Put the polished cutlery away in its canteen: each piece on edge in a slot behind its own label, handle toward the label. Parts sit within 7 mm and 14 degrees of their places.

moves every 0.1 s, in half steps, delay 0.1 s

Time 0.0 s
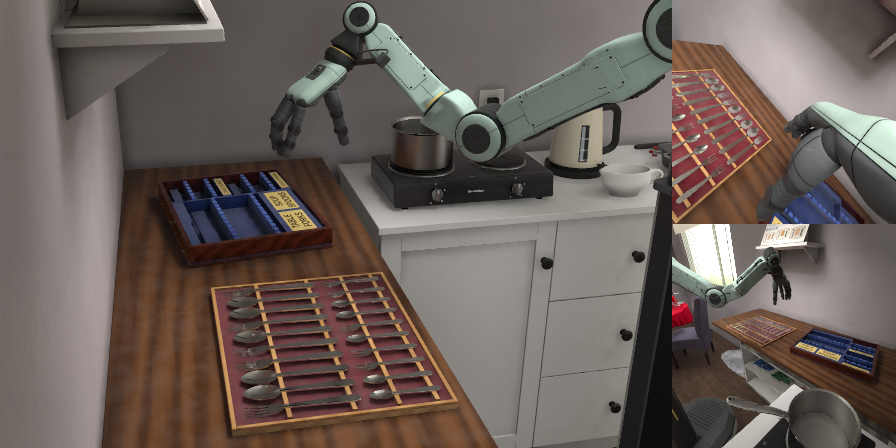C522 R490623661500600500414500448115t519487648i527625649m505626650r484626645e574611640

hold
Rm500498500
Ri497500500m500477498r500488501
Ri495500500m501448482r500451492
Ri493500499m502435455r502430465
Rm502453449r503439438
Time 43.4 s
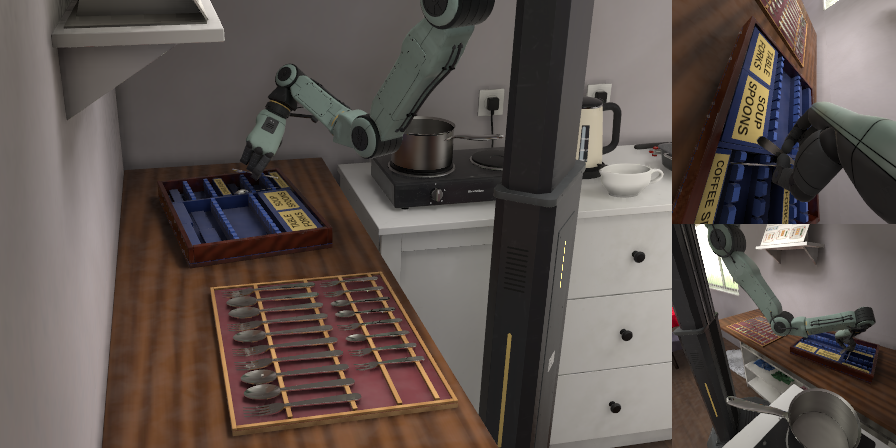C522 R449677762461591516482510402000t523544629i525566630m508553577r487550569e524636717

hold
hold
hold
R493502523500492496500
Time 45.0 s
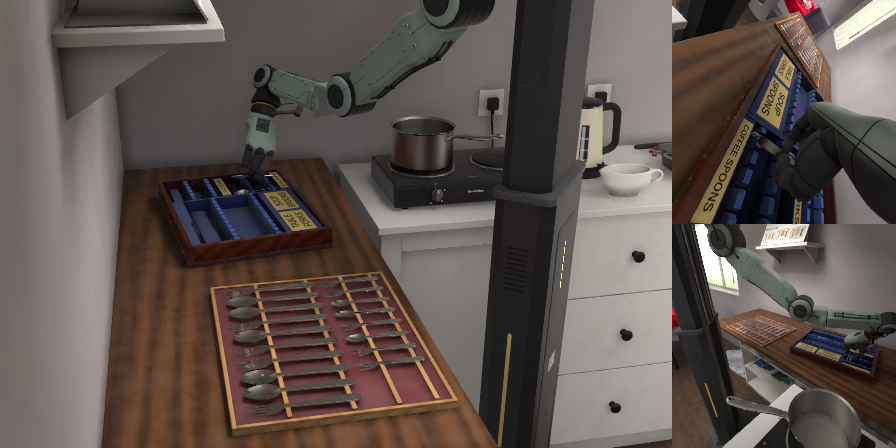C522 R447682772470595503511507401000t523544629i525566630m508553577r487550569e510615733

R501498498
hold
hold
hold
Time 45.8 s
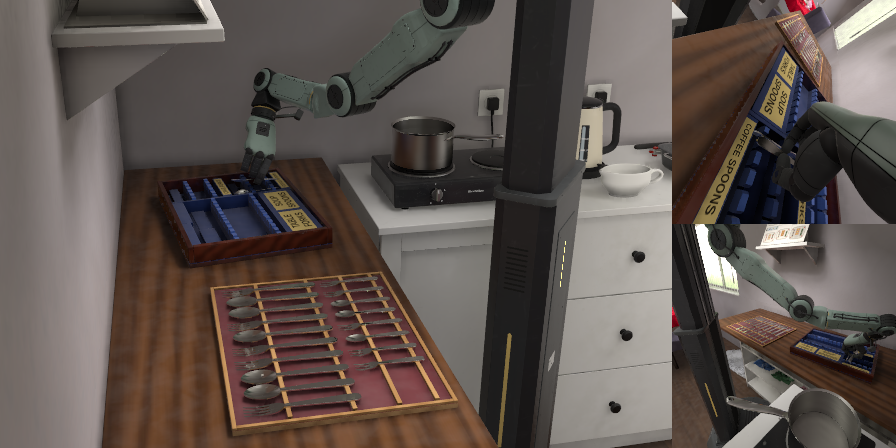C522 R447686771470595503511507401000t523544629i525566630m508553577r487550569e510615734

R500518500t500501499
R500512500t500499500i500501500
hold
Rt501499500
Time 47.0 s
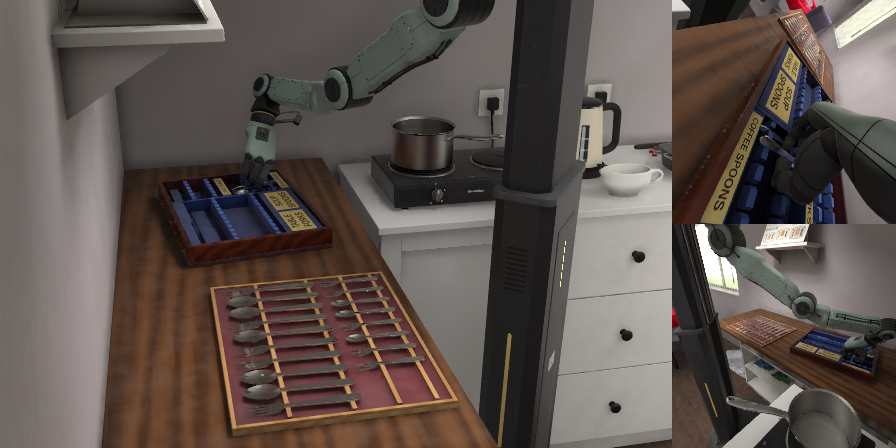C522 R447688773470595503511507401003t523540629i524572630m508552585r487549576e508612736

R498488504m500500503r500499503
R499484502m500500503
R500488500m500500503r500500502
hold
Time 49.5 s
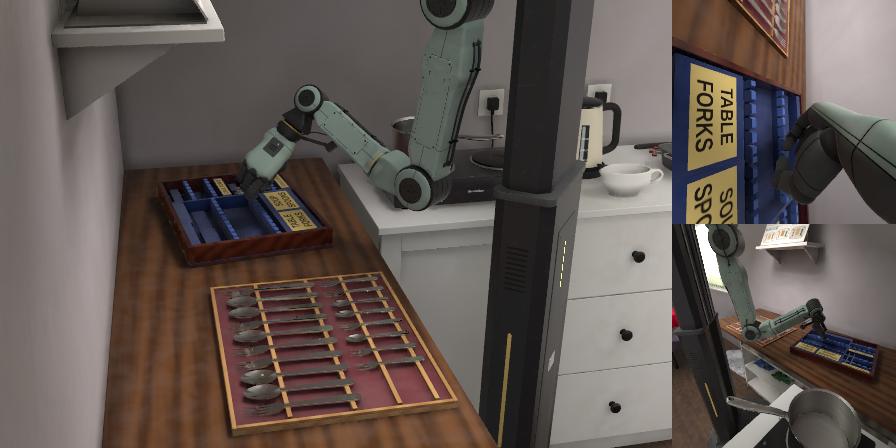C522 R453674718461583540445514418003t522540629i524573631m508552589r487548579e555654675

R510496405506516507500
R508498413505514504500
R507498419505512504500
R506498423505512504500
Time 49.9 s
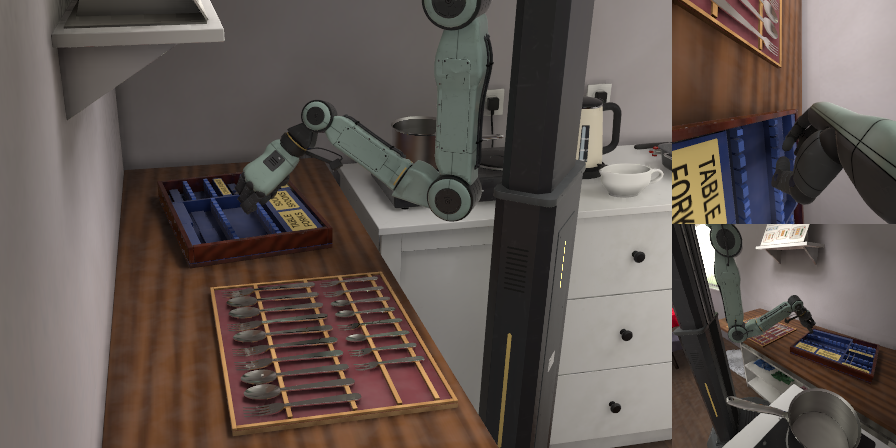C522 R455673697464580549434516426003t522540629i524573631m508552589r487548579e568654669

R507498426503512504500
R506498427503510504500
R506498427503510504500
R507498428504510502500
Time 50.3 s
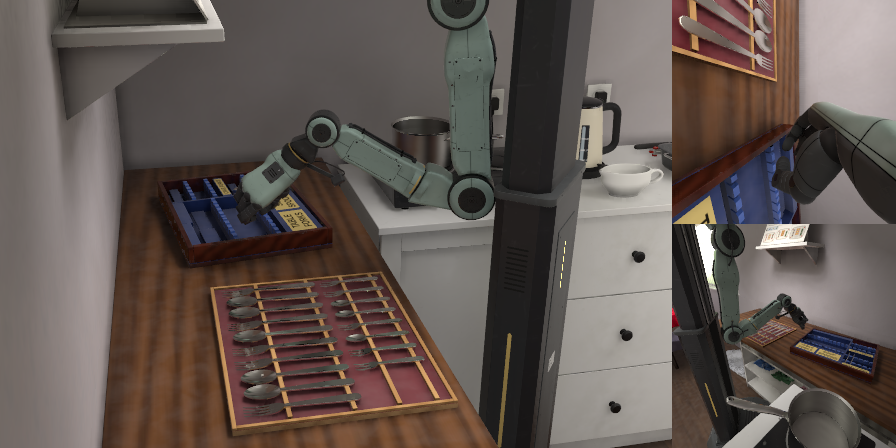C522 R456673681467577555427517433003t522540629i524573631m508552589r487548579e574653672

R507498428504510502500
R507500428503510504500t500499500
R510500427504508502500
R511498426502508501500
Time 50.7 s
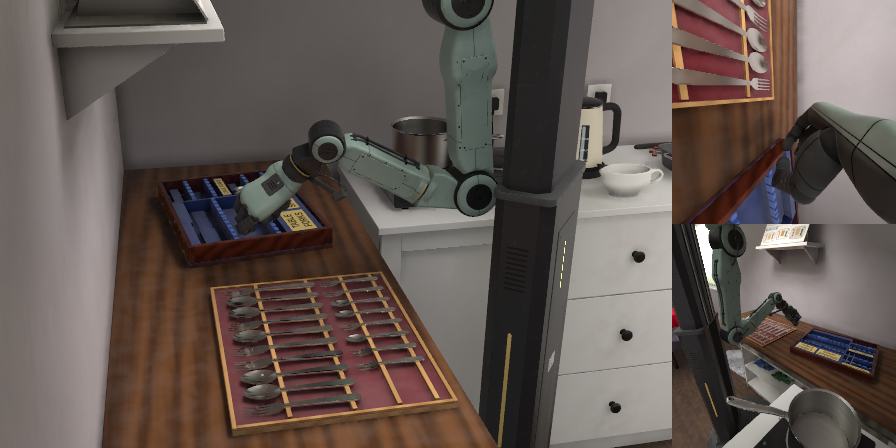C522 R459672665470574560422517440003t522540629i524573631m508552589r487548579e572653676

R515498423502508501500
R521500415502506501500
R528500405
R537498403497498496500
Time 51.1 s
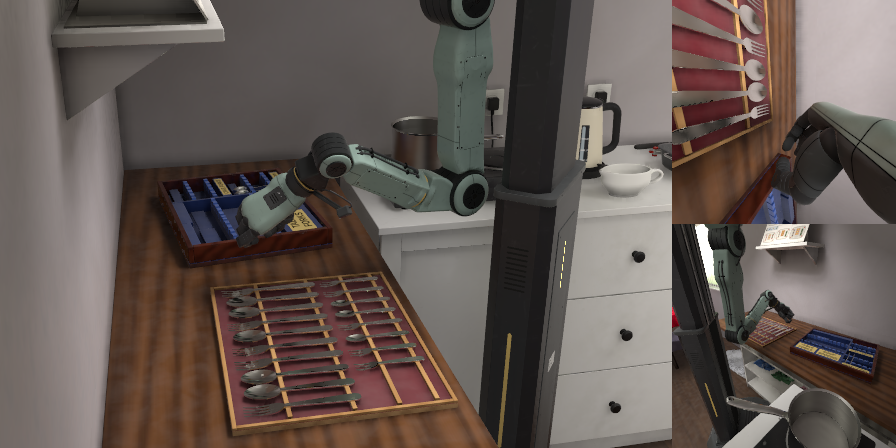C522 R463672647473572563418517445004t522539629i524573631m508552589r487548579e565654675

R546498402495492496500
R553498403493488497500
R557500408491486496500i499501500
R561500409490482493500
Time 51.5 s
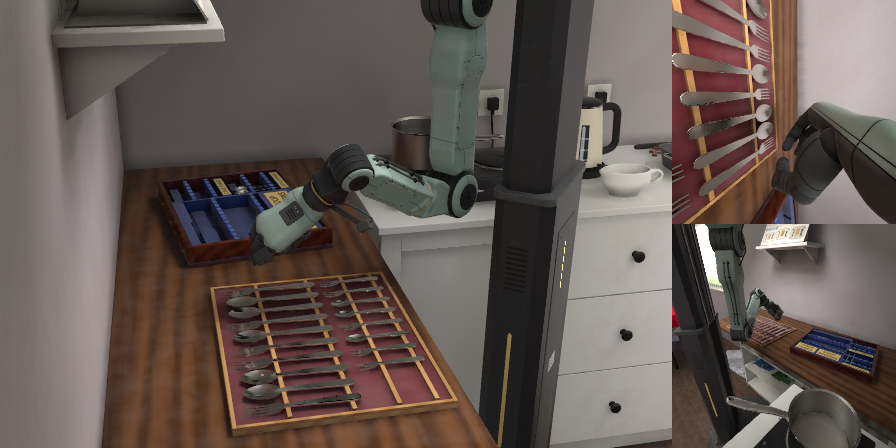C522 R473671624470575559422516439004t522539629i524573631m508552589r487548579e561654673

R563498410490482493500
R562498412490482493500
R564500413491480491500
R566500412491480491500
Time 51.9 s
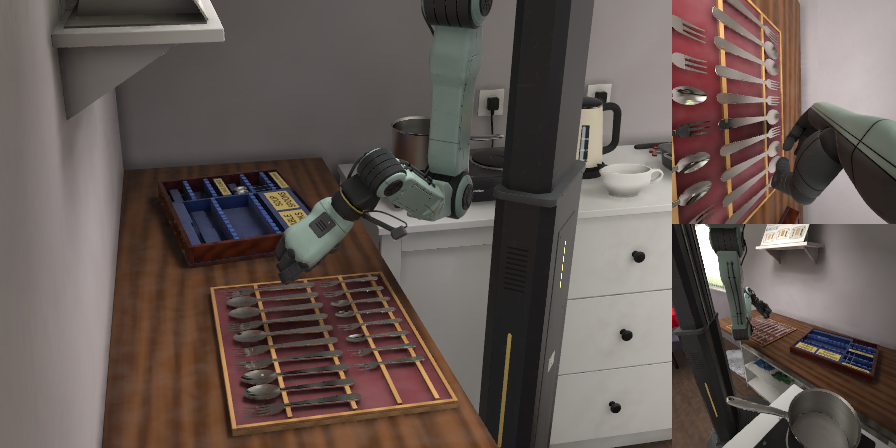C522 R487671604465580549432515428005t522539629i524574631m508552589r487548579e559654669

R565500414491480491500
R565500414492478489500
R565498414490476489500
R565500414489470486500
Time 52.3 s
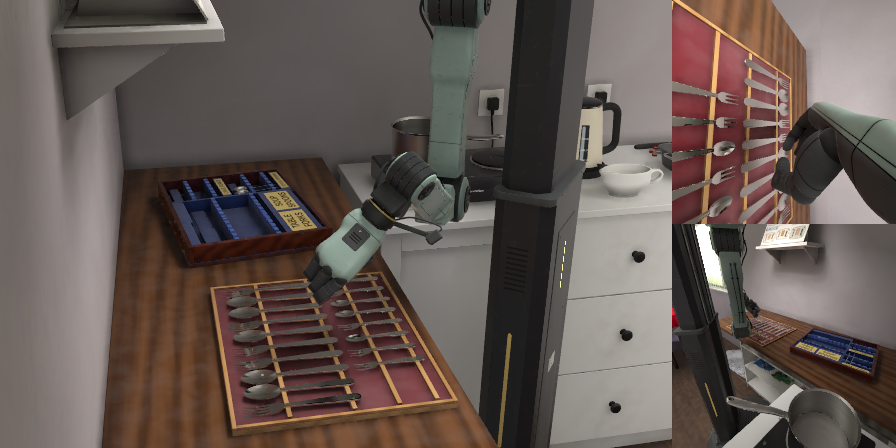C522 R502671584463584539445514417005t522539629i524574631m508552589r487548579e558653662

R563500419488462483500
R556500447486454478500
R548500478487450476500t500499500
R542498496488448474500
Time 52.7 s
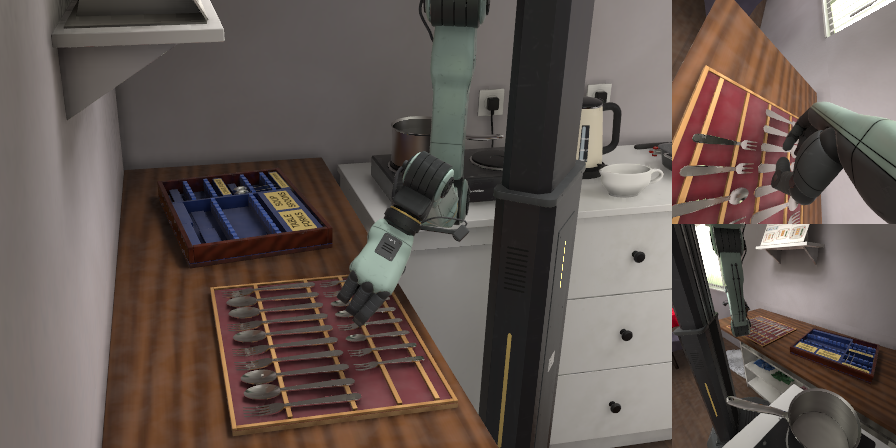C522 R516672569465591521474512404005t522539629i524574631m508552589r487548579e558653662

R539498501491448473500
R539500501492452474500
R536500499493456477500
R520498500496474485500
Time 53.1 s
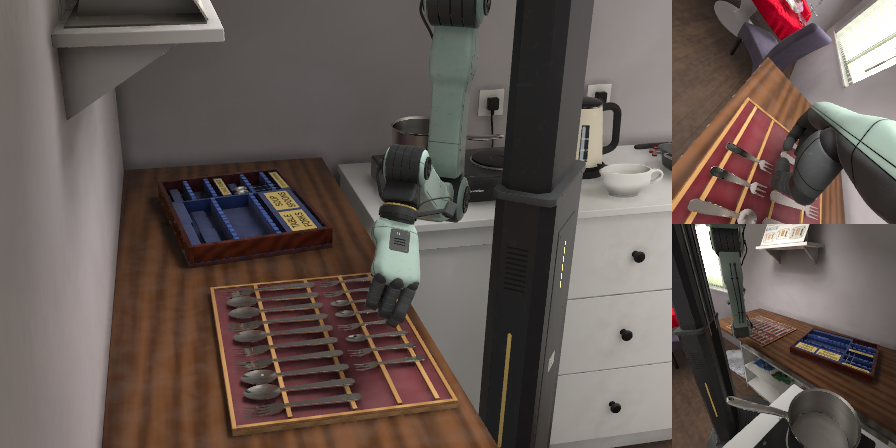C522 R526672568478597505513508401005t522538629i524574631m508552589r487548579e557654665

hold
R497500501498498499500
hold
hold
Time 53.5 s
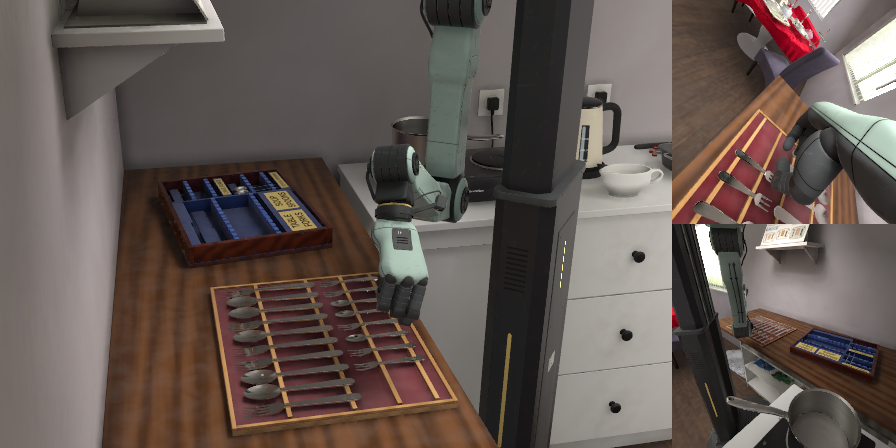C522 R527672568482598502521506402005t522538629i524574631m508552589r487548579e557654665

hold
R500508500e499510497
R500524500e499526497
R500540500e500538500
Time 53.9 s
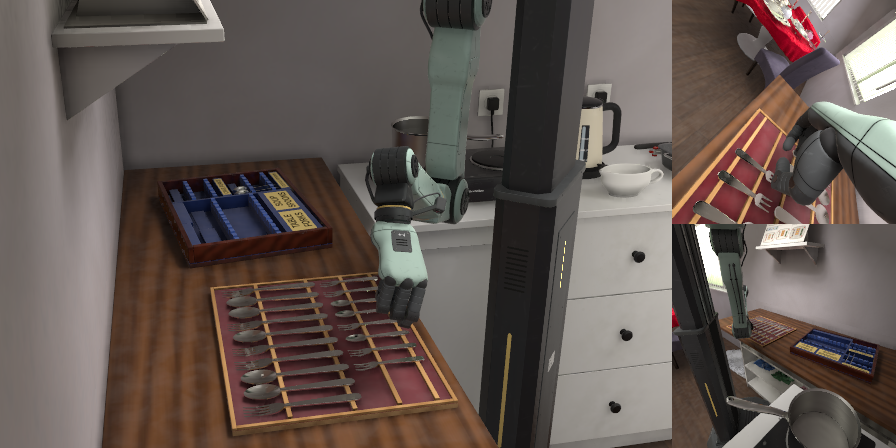C522 R527675568482598502521505402005t522538629i524574631m508552589r487548579e557656665

R500548500e501542503
R500550500e501542503
R499546502e500542500
R499540502e499542497
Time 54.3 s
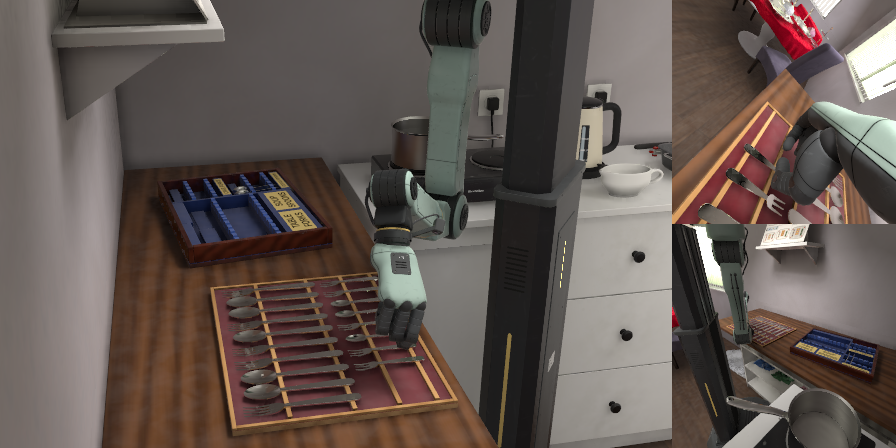C522 R527686568482598502521506402005t522538629i524574631m508552589r487548579e557666665

R500532500e498542495
R500516500e496526494
hold
hold
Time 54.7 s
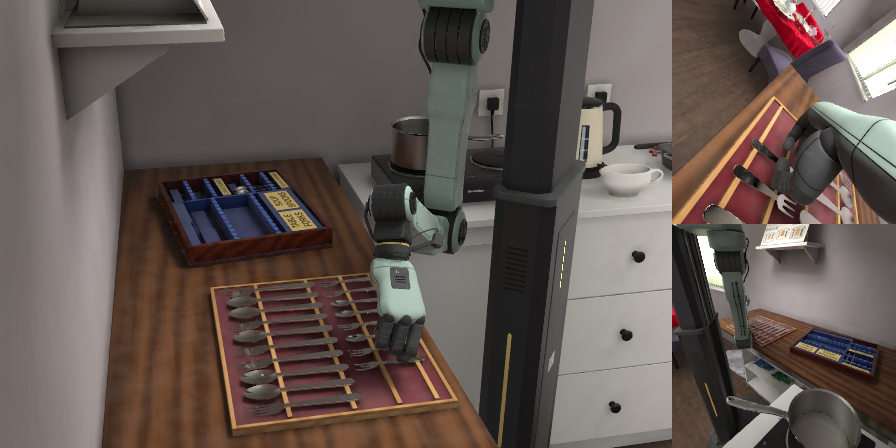C522 R527690568482598502521505402005t522538629i524574631m508552589r487548579e557672664

hold
hold
R502514501503500499500
R501528503t500501500i500499500
R501528503
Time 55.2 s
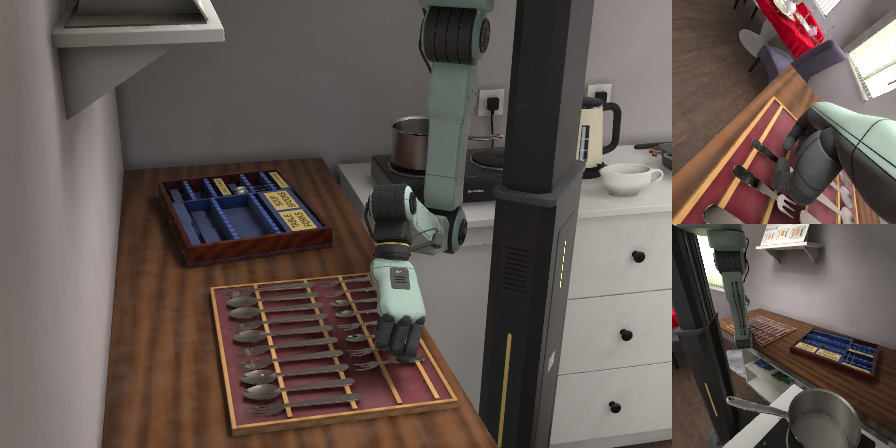C522 R527692568482598503521506402005t522538629i524574631m508552589r487548579e557672665

R501522503t500502500i500498500
R499516502t500502499i500498499
R499512502t500501500i500499500
R500506500
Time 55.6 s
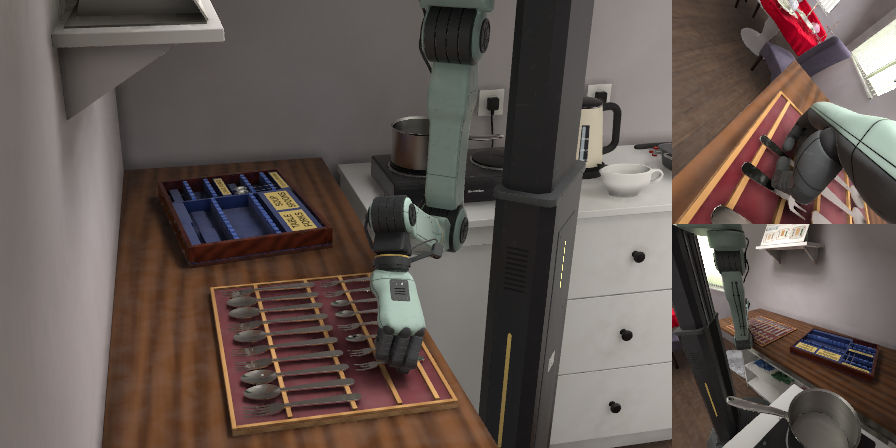C522 R527696568482598503521507403003t522540628i524572631m508552589r487548579e558672667

hold
Rt500501500i500498500
Rt500504500i501495500
R500502500
Rt500504500i501495500
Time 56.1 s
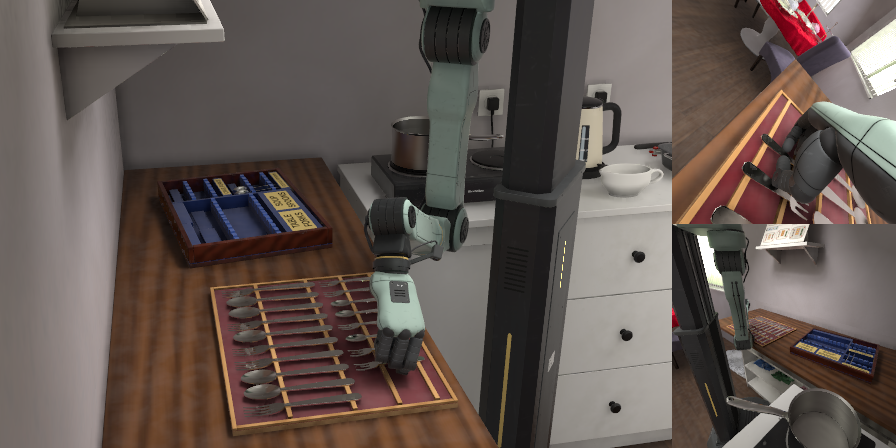C522 R527697568482598502521506402000t522542629i525569631m508552589r487548579e558672667

Rt500501499i500499499
Rt500503498i500497498m500500497r500500497
Rm500500496r500500496
Rt501504498i501496498
Rm500500496r500500497
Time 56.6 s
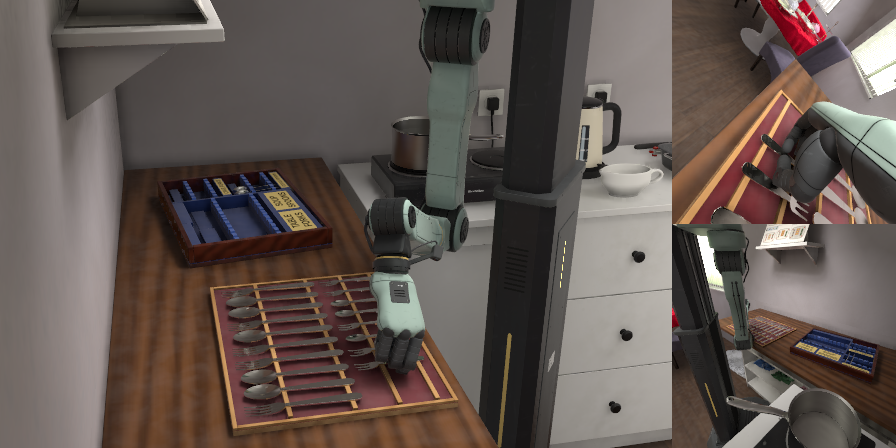C522 R527697568482598503521506402000t522543628i524568630m508552586r487548576e558672667

Rm500500496r500500497
hold
Rm500500496r500501497
hold
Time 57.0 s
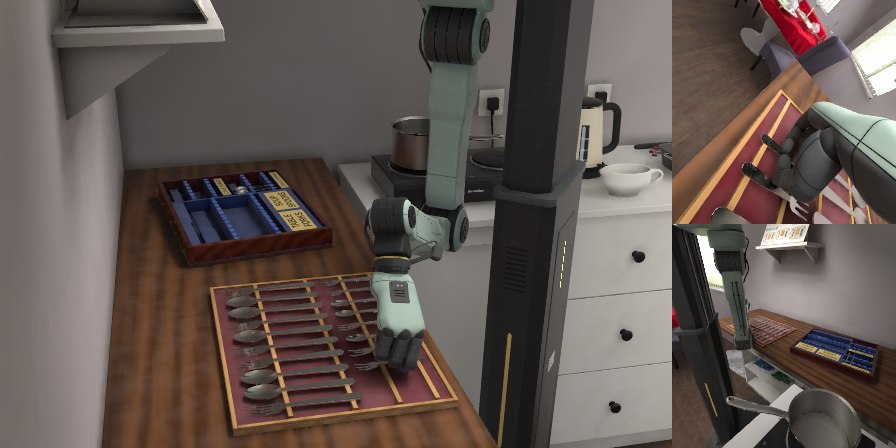C522 R527697568482598503521506402000t523543628i525568630m508552582r487548573e558672667

Rm500500497r500501497
R500500500m500501498r500501498
R500498500
R500494500m500501499r500501499
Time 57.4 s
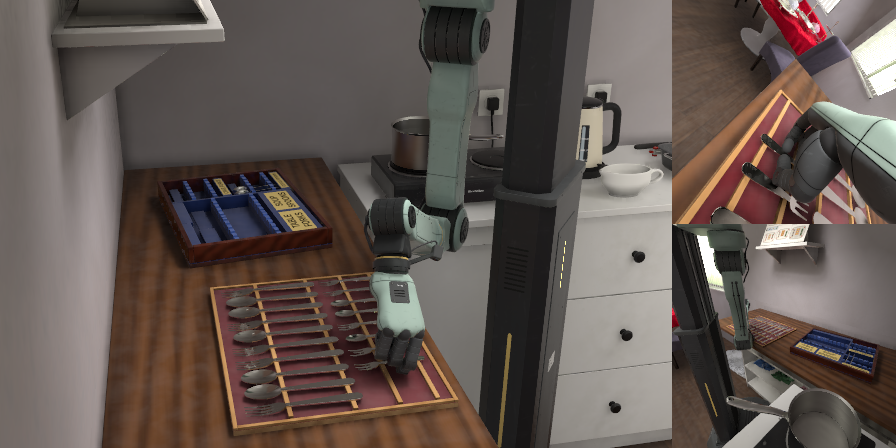C522 R527697568482598503521507402000t523543628i525568630m508553578r487550570e558672667

R500492500
R500492500
R500488500
R499474502
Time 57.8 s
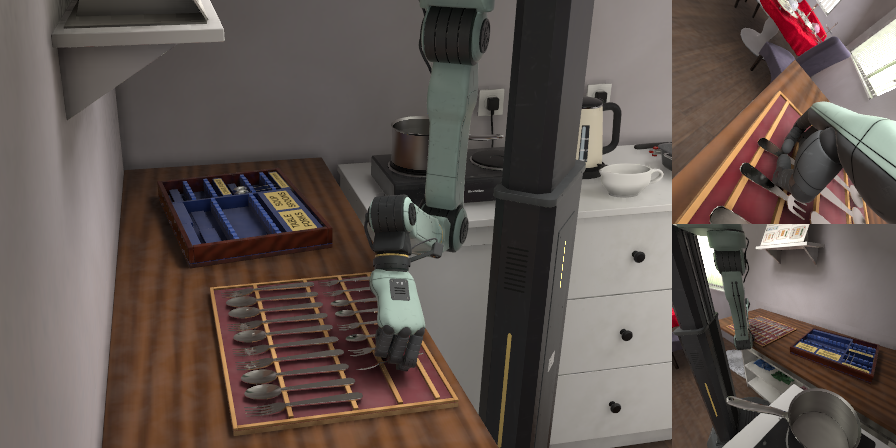C522 R527695568482598503521506402000t523544628i525566629m508554578r487551569e558672666

R497458507
R484442524
R472438544501502503500
R458452564
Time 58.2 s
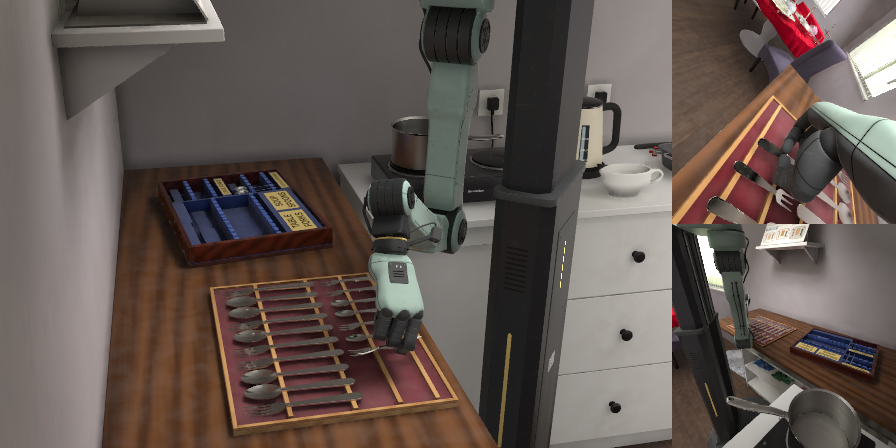C522 R525684572482598502521506402000t523544628i525566629m508554578r487551569e557672664

R451472581501502503500t501504499i500499501
R445488589
R444498591503502504500
R445500589
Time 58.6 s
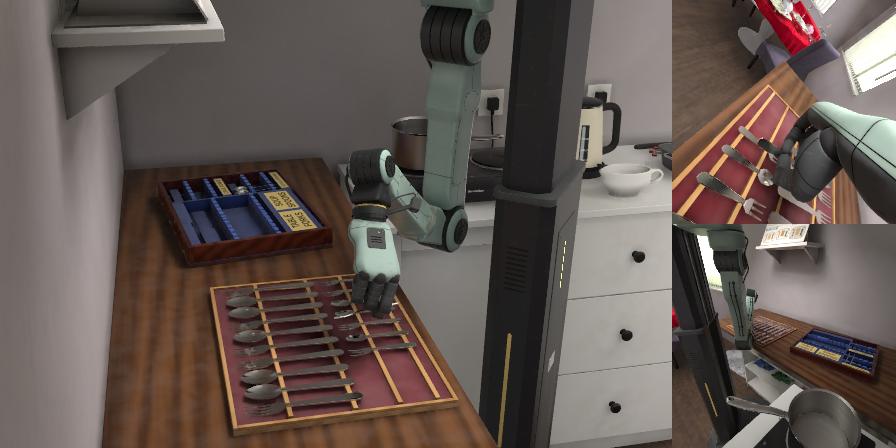C522 R514679590480598502520506402000t523544629i525566630m508554578r487551569e559672670

R446500590503502504500
R445498587503502504500
R446500585503502504500
R443500583504506506500
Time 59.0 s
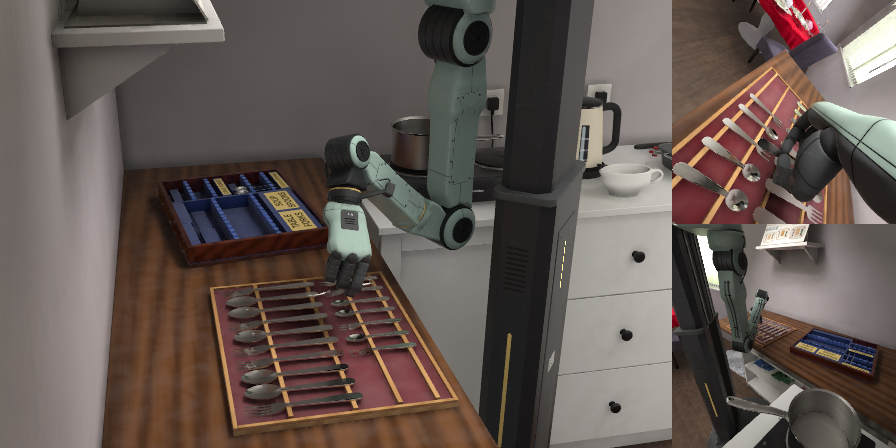C522 R502678609478598502518506402000t523544629i525566630m508554578r487551569e562672672

R437500581505512509500
R434498579504516511500
R432498578504518511500
R432498578506518512500
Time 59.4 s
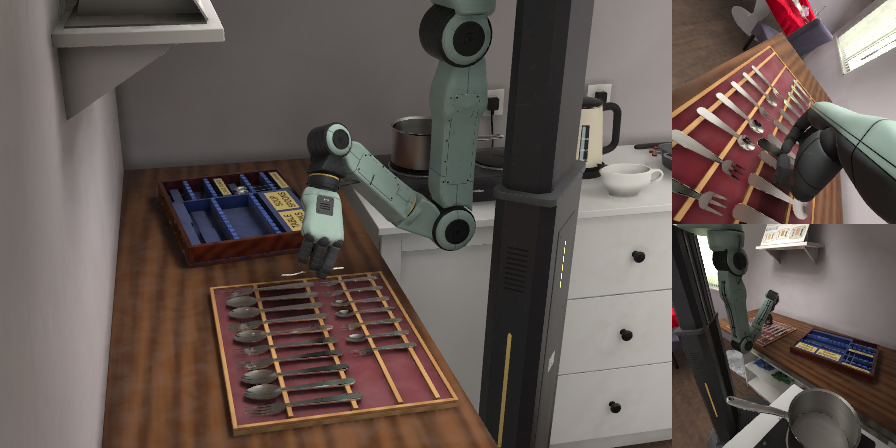C522 R488678627473596505509508401000t523544629i525566630m508554578r487551569e561672671

R432500578506518512500
R433500581505516509500
R436500583505514509500
R438500584505512509500
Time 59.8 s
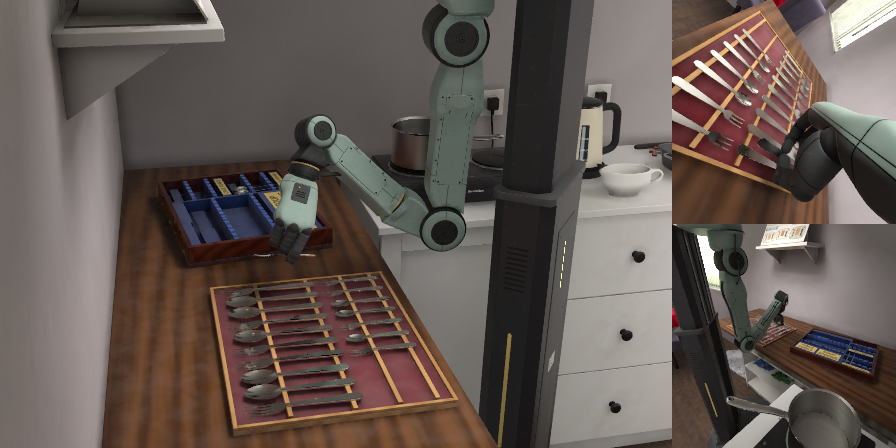C522 R473678645467594511496510401000t523544629i525566630m508554578r487551569e555672671

R437498585505512509500
R439500586506512507500
R441500587506510507500
R445498589504508506500
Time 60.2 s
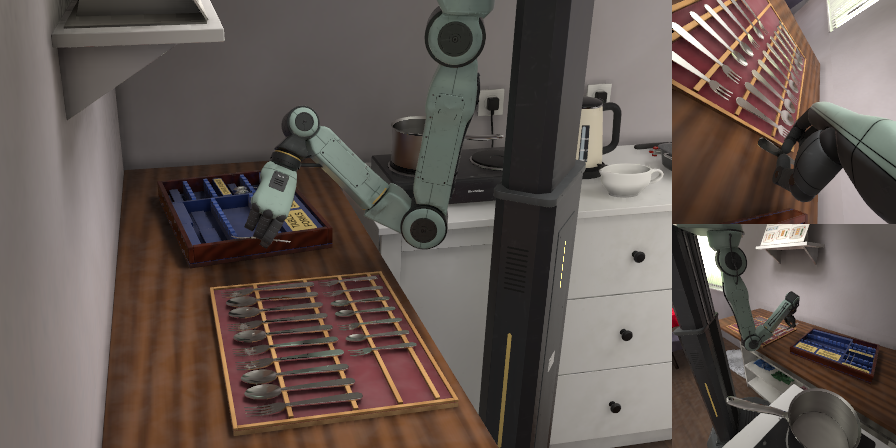C522 R461677661464592515488512401000t523544629i525566630m508554578r487551569e548671673

R446498590t501504497
R447500592503502504500
R448500591505502504500
R448500591
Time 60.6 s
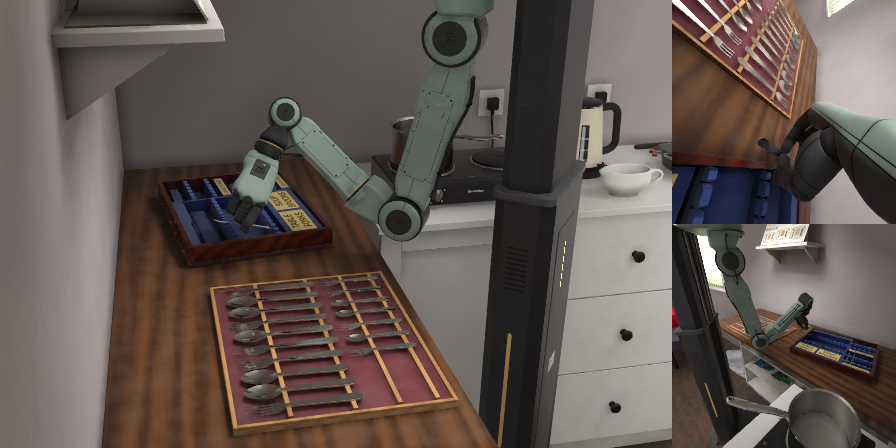C522 R447677684461590518484512402000t523544629i525566630m508554578r487551569e535668681

R450500591504502502500
R454498593503502504500
R455498594
R460498594502498501500
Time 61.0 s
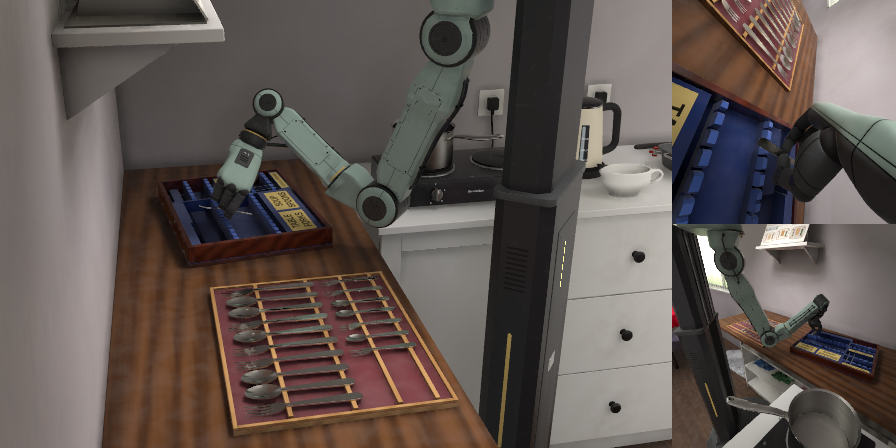C522 R436677705460589519483513402000t523544629i525566630m508554578r487551569e524663691

R460498594502494501500
R459500596501492498500
R458500593502490496500
R460498585502486496500
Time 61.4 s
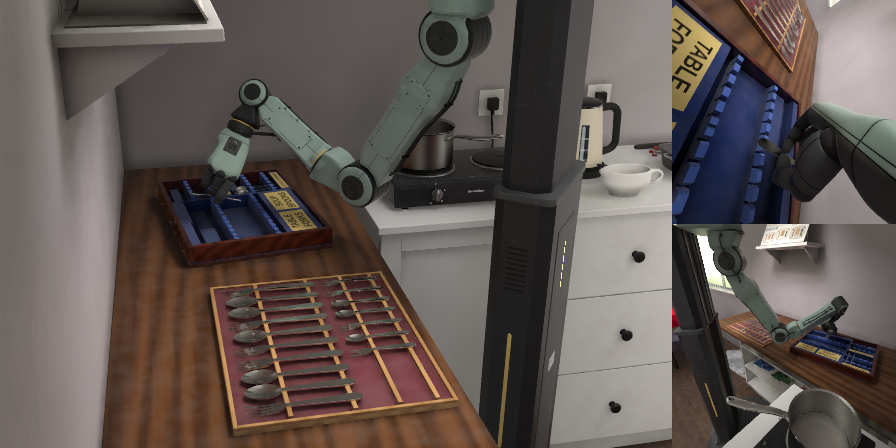C522 R427677726460590517488513402000t523544629i525566630m508554578r487551569e512653705

R461498577500484496500
R464498567500486496500
R468500558502488496500
R472502551502488496500
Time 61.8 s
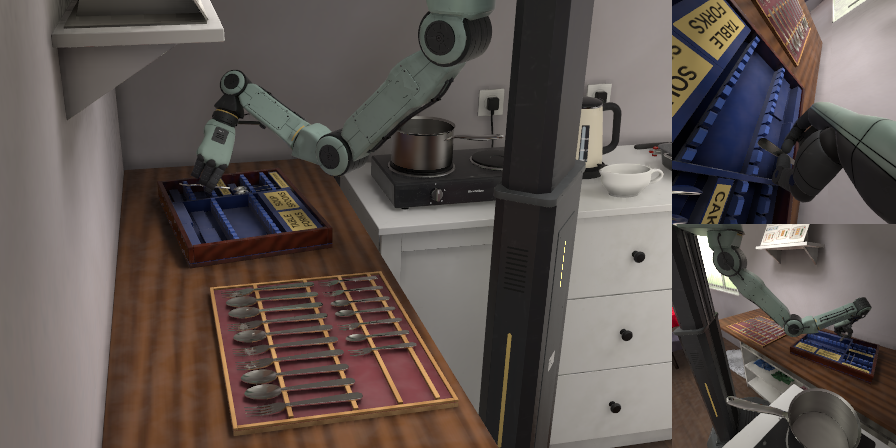C522 R419677742461591512500513401000t523544629i525566630m508554578r487551569e501640717

R473504547500490496500
R478514538500490496500
R484522524501492498500
R493516510
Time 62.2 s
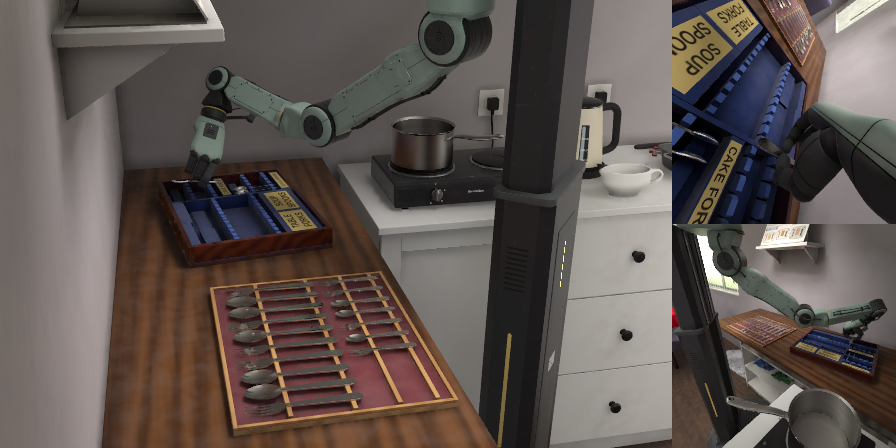C522 R414680752464593508509512401000t523544629i525566630m508554578r487551569e494626724

R499504502
hold
R500500500
hold
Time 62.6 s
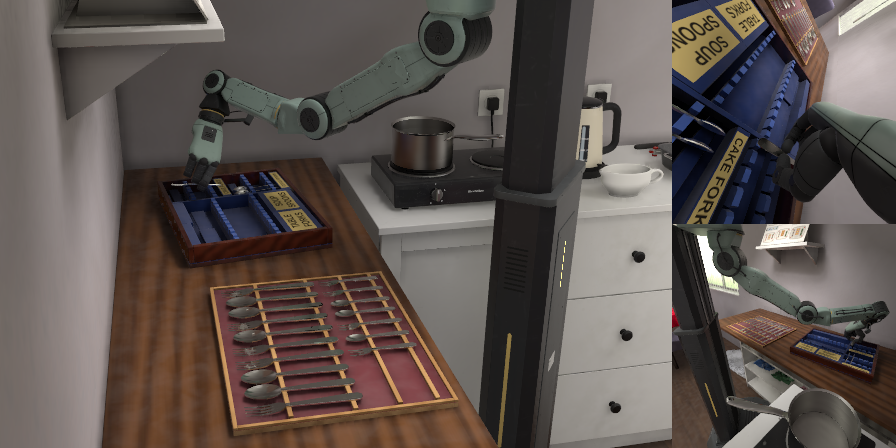C522 R413681752463593508510512401000t523544629i525566630m508554578r487551569e494626724

R500502500
R500510500
R500520500
R500524500
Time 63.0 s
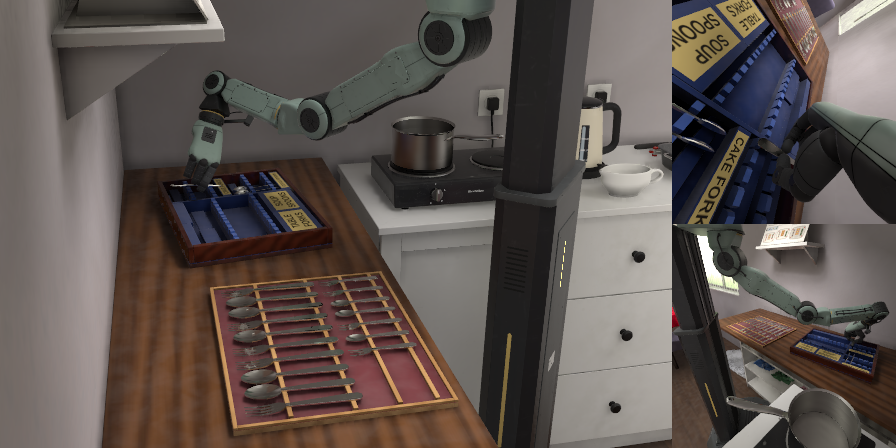C522 R413683752463593508510512401000t523544629i525566630m508554578r487551569e494626724

R500524500t500503498i500499500
R500518500t500501499
R500510500t500499500i500501500
R500504500
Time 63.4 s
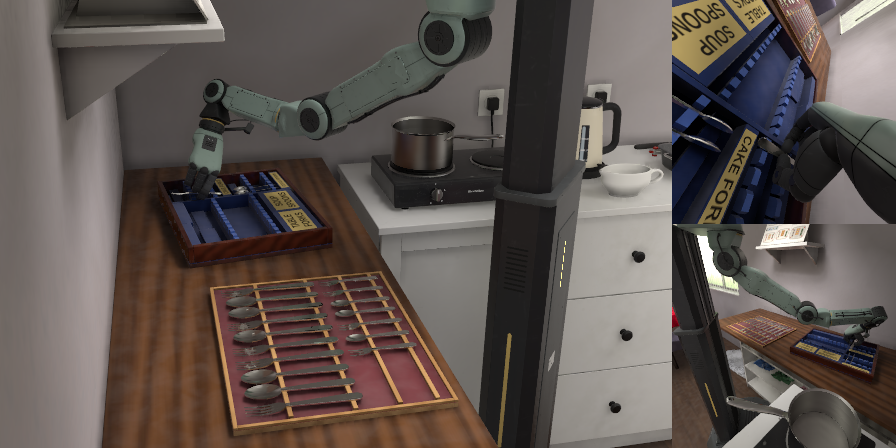C522 R413687752463593508510512401000t523544629i525566630m508554578r487551569e493626724

Rt500499500i500502500
R499500502t500499500
R498500504t500496500i499504501
R498500504t500497500i499504500
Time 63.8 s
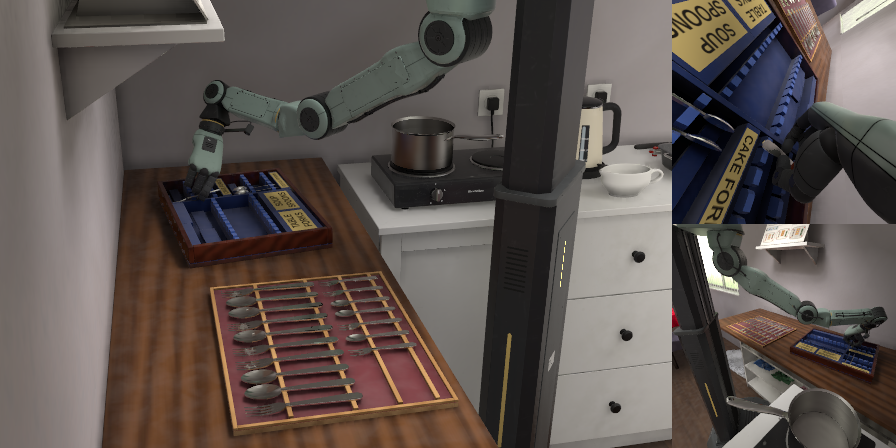C522 R413687753463593508510512401000t523543629i525567630m508554578r487551569e493626724

R498500504t500499500i499504500
R498500504i500503500
R498498504
R497496505i501500500
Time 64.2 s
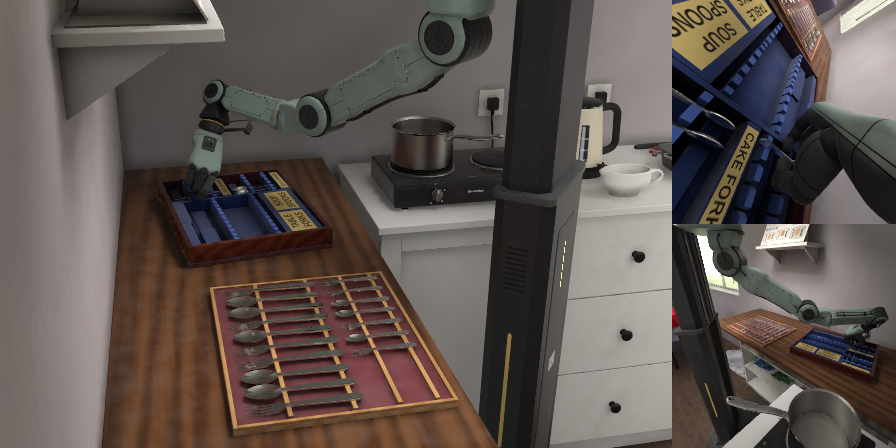C522 R412687754463593508510512401003t523541629i524572630m508554578r487551569e493624725

R499492506m500499502r500499502
R500486504i500499500m500499506r500498506
R498484504m500499508r500498507
R499490502m500500507r500499507
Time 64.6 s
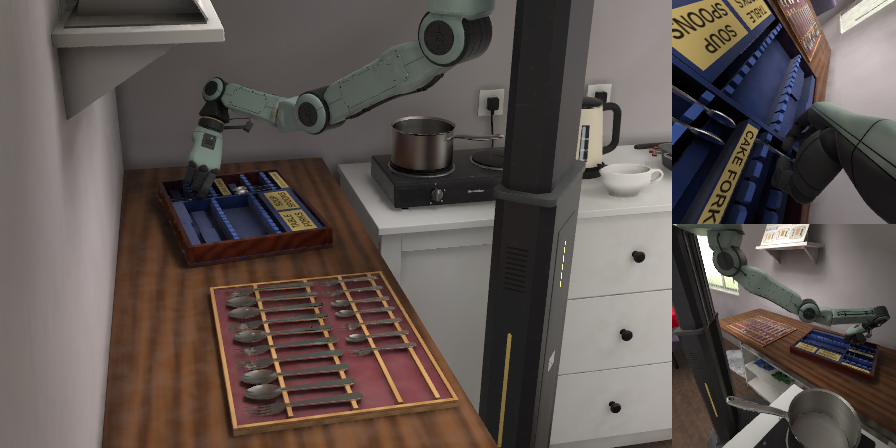C522 R412685755463593508510513401002t523541629i525572630m508552582r487549573e492623726

Rm500500506r500500505
Ri499501501
hold
R501496498
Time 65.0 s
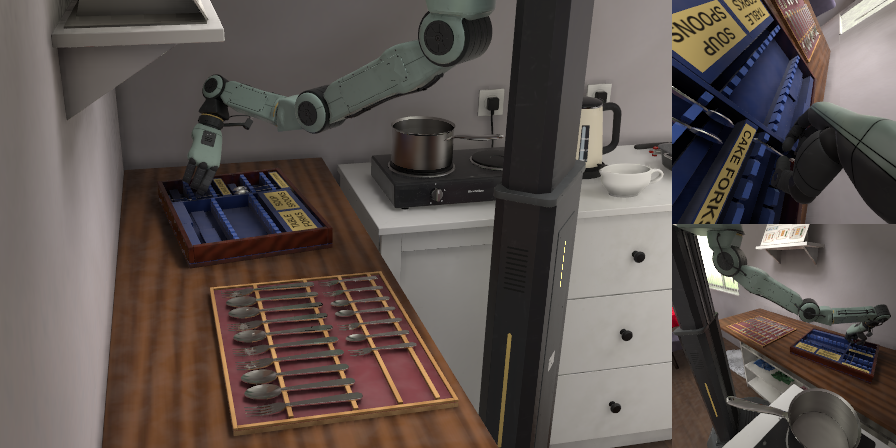C522 R412684755463593508510512401002t523541629i524572631m508552589r487549579e492623726

R505480489
R511468481500502500500
R520478467500504500500
R526492459499506502500
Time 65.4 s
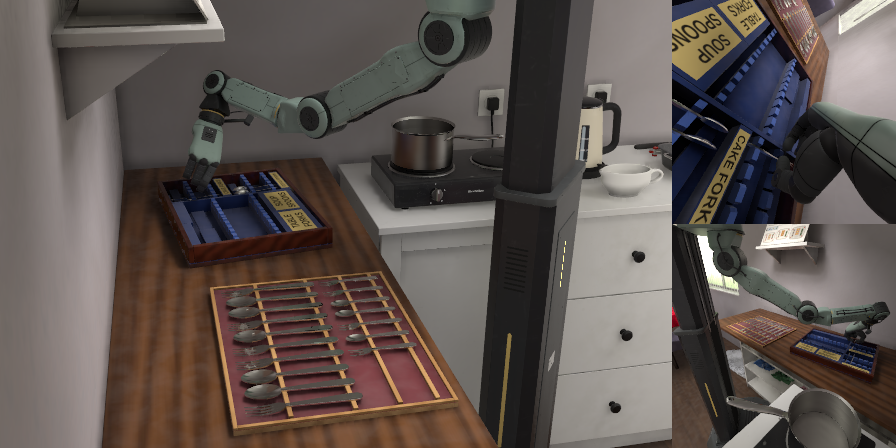C522 R414680752463593509508513401003t523541629i524573631m508552589r487549579e495630723

R528500456499508502500
R529500454498510504500
R530502446500512504500
R535502437500514504500
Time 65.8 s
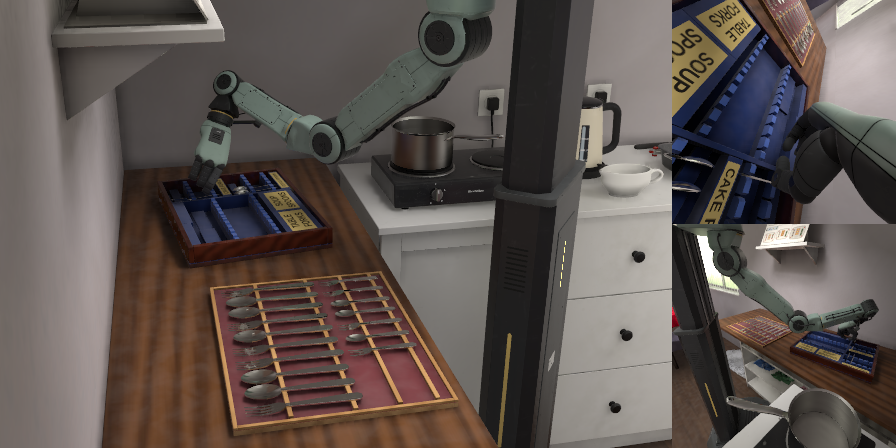C522 R420679742461592511501513401003t523541629i524573631m508552589r487549579e504644714

R538500429500514504500t499499500
R540502420500514504500
R542502411500514504500
R545502406499510502500
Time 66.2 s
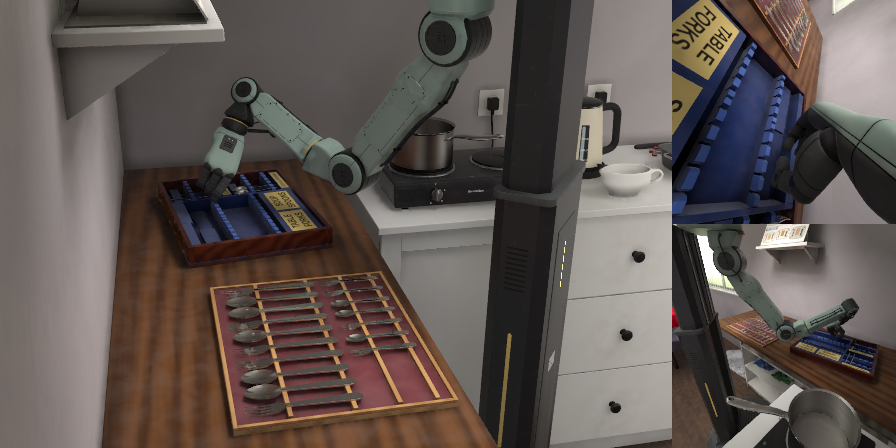C522 R429679725460590517489514402003t522540629i524573631m508552589r487549579e517658700

R544502403499506502500
R542502403498504499500
R543502405498504499500
R546504407498502499500
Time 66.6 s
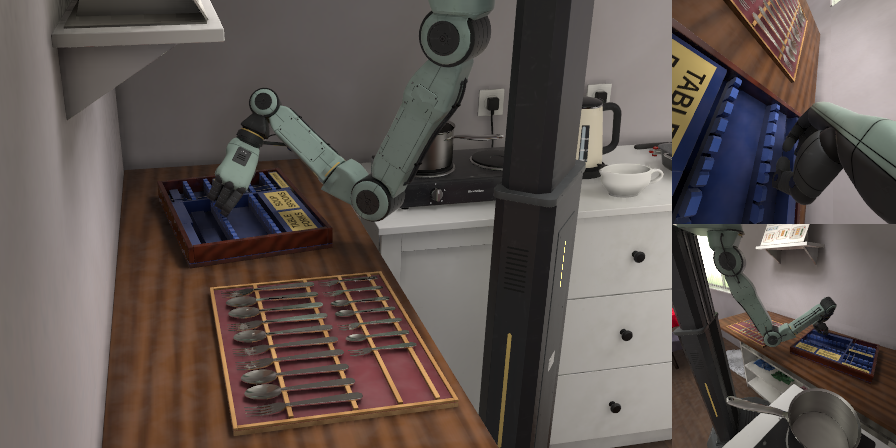C522 R438679704460589520484514402003t522540629i524573631m508552589r487549579e529666687

R551504407497498496500
R553502408
R554502410497498496500
R555502411495494496500
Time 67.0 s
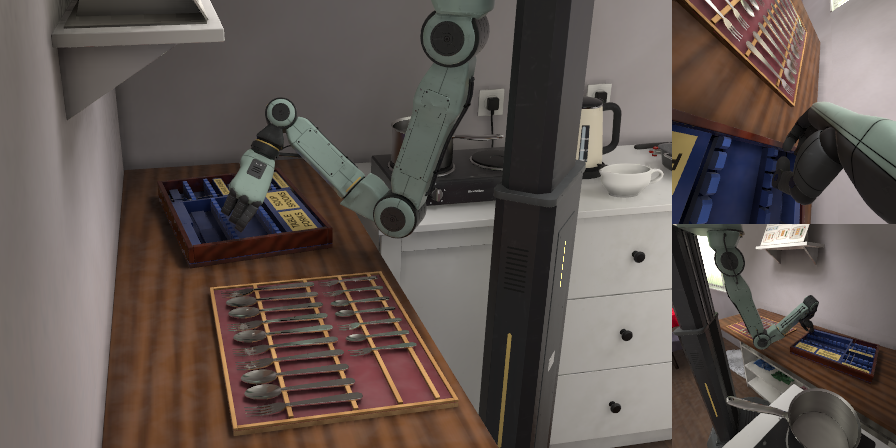C522 R450680683461590519484514402003t522540629i524573631m508552589r487549579e541670678

R557502412496492494500
R556504414496492494500
R556504414496492494500
R560502416494490493500
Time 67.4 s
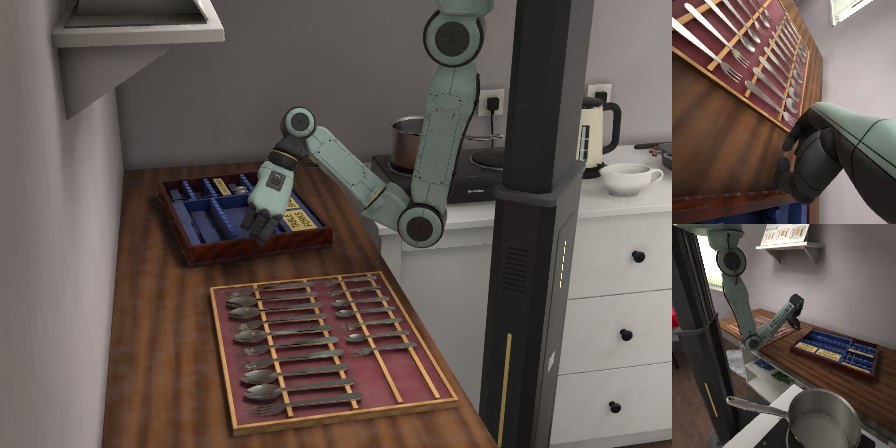C522 R463680663464592516489513401003t522540629i524573631m508552589r487549579e553672672

R562502416495486491500t500499500i500501500
R564504417496484489500
R565504420496484489500
R566504421496484489500
